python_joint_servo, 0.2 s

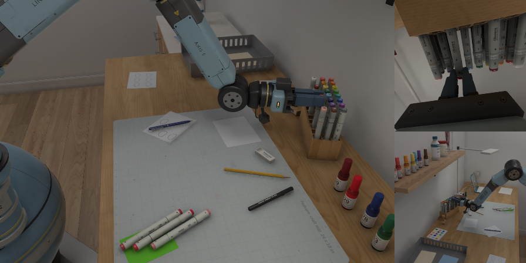R joints -67 54 -22 99 34 -57 0, 773 622 155, 90 43 0, -43 90 0, 15. Camera 918 -178 589, -45 68 -58, 84 55 0
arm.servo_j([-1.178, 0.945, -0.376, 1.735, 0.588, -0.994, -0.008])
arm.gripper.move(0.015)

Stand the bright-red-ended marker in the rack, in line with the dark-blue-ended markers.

arm.servo_j([-1.175, 0.957, -0.372, 1.731, 0.589, -1.001, -0.003])
arm.gripper.move(0.000)
